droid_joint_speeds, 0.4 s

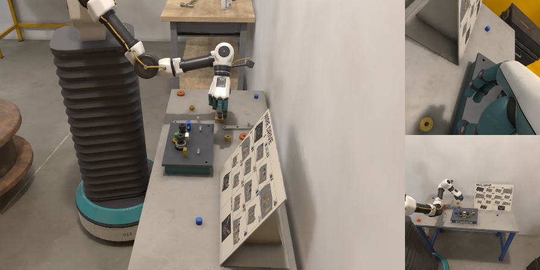R joints 29 20 70 -20 -106 94, 456 -493 945, 0 1 -100, -34 -94 -1, 33, tips 15 23 124, 24 71 125, 6 71 125, -9 40 66, -21 39 59. Torso joints 443. Base. Camera 152 -1699 1696, 15 81 -57, 98 -18 0

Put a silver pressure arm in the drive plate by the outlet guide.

[-0.01, 0.01, 0.01, 0.01, 0.00, 0.00, 0.65, 0.000, 0.000, 0.000, 0.000, 0.000, 0.000, 0.000, 0.000, 0.000, 0.000, 0.000, 0.000, 0.000, 0.000, 0.000, 0.000, 0.030, 0.014, 0.371]
